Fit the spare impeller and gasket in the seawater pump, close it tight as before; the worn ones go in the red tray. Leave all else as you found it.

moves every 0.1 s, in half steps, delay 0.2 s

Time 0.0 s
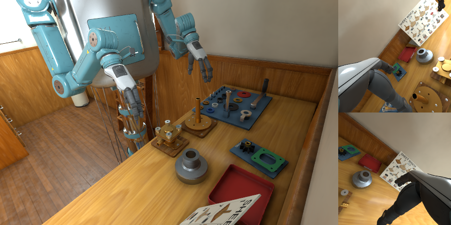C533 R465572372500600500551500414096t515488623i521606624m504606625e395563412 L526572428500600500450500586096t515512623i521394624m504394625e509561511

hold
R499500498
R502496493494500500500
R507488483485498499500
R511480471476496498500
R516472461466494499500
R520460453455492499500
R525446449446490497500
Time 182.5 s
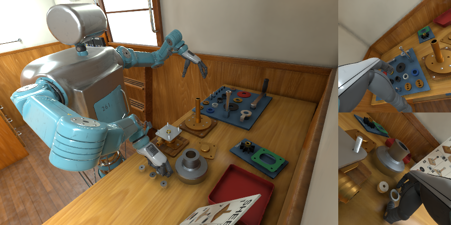C533 R480643363500600500576500435028t516518607i516578607m506544572e451559317 L527591480500600500405500531096t515512623i521394624m504394625e472582541

hold
Ri500498501
R500500500i500498500
R500492500i500498500
R500480500i500498500
R500460500
R501442504e496454499
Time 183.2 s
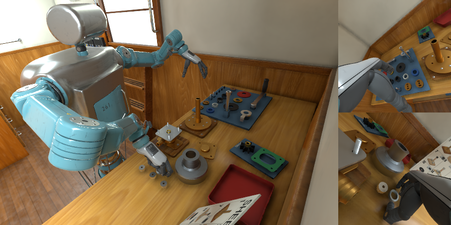C533 R480641363500600500576500435028t516517607i516578608m506544574e451558317 L527591480500600500405500531096t515512623i521394624m504394625e472582541

R509426533
R516418564
R520416582
R522420588
R522436594
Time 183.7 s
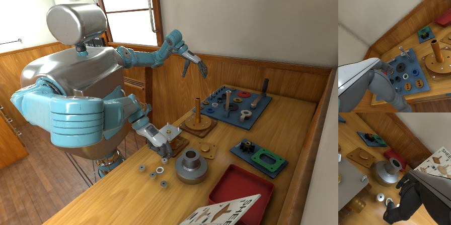C533 R483621374500600500576500435028t516517607i516577608m506544574e455545324 L527591480500600500405500531096t515512623i521394624m504394625e472582541

R524456600
R524484593
R521506579500500500500
R511516551
R506516523
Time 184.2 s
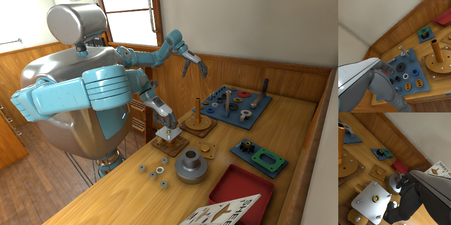C533 R488612396499600500575500434028t516517607i516577608m506544574e463541342 L527591480500600500405500531096t515512623i521394624m504394625e472582541

hold
R500504500
hold
hold
hold
Rt501498503i500503505m500500504
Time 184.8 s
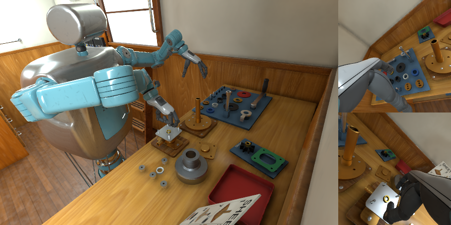C533 R489615401500600500576500434028t516517607i516577608m506544574e466543349 L527591480500600500405500531096t515512623i521394624m504394625e472582541

Rt502491512i501512514m499503522
Rt501481516i503522516m498525542
Rt498475512i505522510m500549543
Rt500480505i506515502m501557527
Rt499489500i505506499m502536508
Rt499496499m501519500
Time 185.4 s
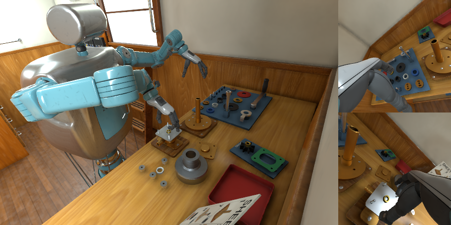C533 R489615401500600500576500434089t517492624i521604625m505587625e466543349 L527591480500600500405500531096t515512623i521394624m504394625e472582541

hold
Rm500504500
hold
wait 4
R500508500
R500516500497500499500
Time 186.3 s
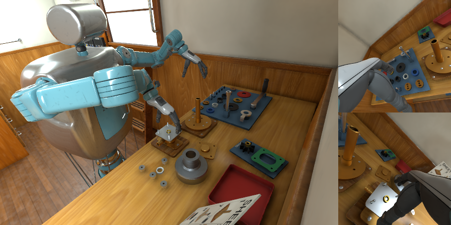C533 R489615401500600500576500434096t516488623i523606624m506606625e466543349 L527591480500600500405500531096t515512623i521394624m504394625e472582541

R500528500495500498500
R501536502495500498500
R501532502
R500522500497500499500e504524505
R498512501
